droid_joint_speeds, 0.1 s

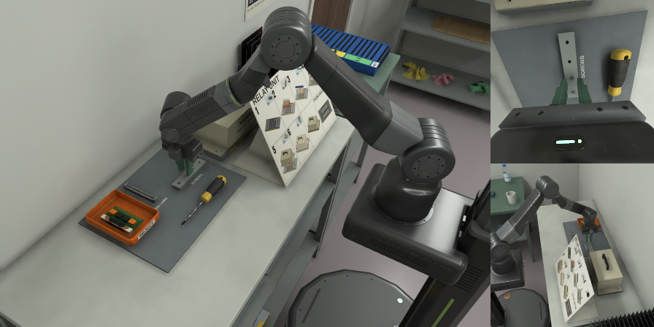R joints -23 62 66 -5 54 116, 650 162 52, -1 -7 -100, -100 2 0, 19. Torso joints 527. Base. Camera 74 901 934, 34 -66 -68, -87 -50 5

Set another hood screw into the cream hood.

[0.00, 0.05, 0.00, 0.00, -0.04, 0.00, 0.82, -0.001, 0.000, 0.000, 0.00]
